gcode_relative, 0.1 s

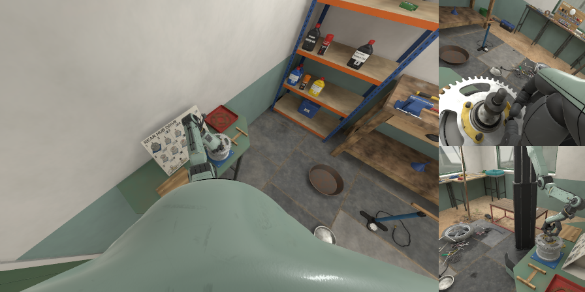R 617 -6 143, 12 -9 -99, -62 -78 0, 0, tips 22 42 129, 25 69 131, 8 52 82, -13 48 73. Base. Head -3 58. Camera 98 -4 992, 53 -3 -85, -5 -100 0

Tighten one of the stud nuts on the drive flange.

G91 G1 X0.0 Y0.5 Z0.0 A0.0 B-0.1 C-4.4 S0.0
